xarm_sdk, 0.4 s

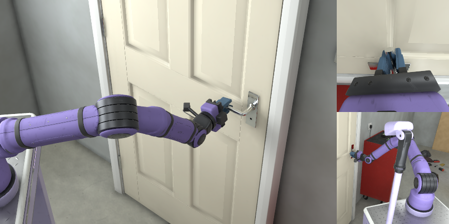R 1022 180 1014, 70 71 0, -16 16 98, 16. Camera 742 -1261 2306, 4 74 -67, 100 -8 -3
arm.set_servo_cartesian([1022.5, 180.1, 1014.3, 89.9, 12.8, 135.2])
arm.set_gripper_position(141)

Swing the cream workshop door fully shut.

arm.set_servo_cartesian([1022.5, 179.9, 1019.8, 89.9, 8.7, 135.2])
arm.set_gripper_position(4)
